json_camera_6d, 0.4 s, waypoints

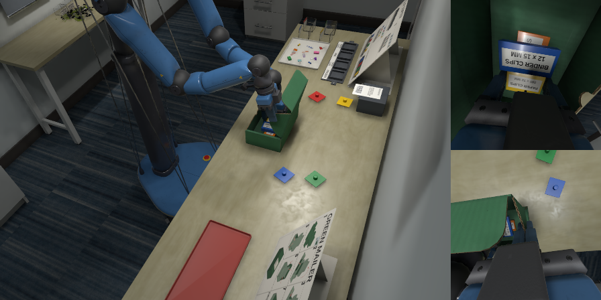R 178 -122 1354, 30 70 64, -38 71 -60, 6. L 213 -121 1570, 15 69 71, -90 -20 39, 75. Base. Camera 1923, -8 -68 -73
{"right": {"position": [0.178, -0.122, 1.354], "rotation": [0.877, 0.062, -0.477, -0.375, 0.709, -0.597], "gripper": 0.006}, "left": {"position": [0.213, -0.121, 1.570], "rotation": [-0.413, 0.693, -0.591, -0.898, -0.204, 0.389], "gripper": 0.075}, "base": [0.000, 0.000, 0.000]}

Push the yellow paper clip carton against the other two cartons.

{"right": {"position": [0.178, -0.120, 1.356], "rotation": [0.878, 0.066, -0.474, -0.377, 0.706, -0.599], "gripper": 0.003}, "left": {"position": [0.214, -0.121, 1.569], "rotation": [-0.413, 0.692, -0.592, -0.899, -0.204, 0.389], "gripper": 0.088}, "base": [0.000, 0.000, 0.000]}
